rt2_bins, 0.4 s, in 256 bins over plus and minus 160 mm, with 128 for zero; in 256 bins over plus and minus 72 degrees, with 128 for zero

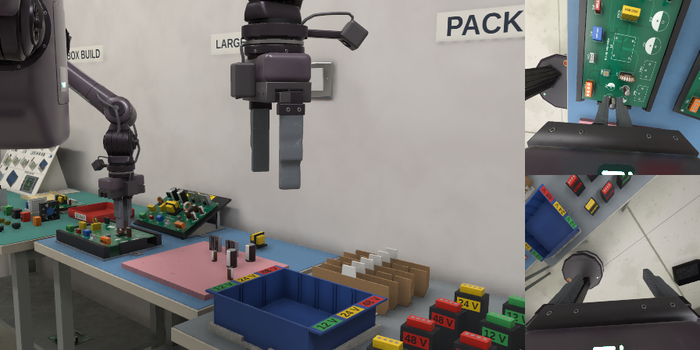R 388 -424 322, 0 0 -100, 0 -100 0, 110. L 220 424 66, 0 0 -100, 80 61 0, 12. Base. Camera 230 -999 409, 24 96 -16, 97 -24 0

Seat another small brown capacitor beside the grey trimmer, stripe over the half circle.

0 128 128 128 128 128 128 0 119 134 116 128 128 138 239 128 128 128
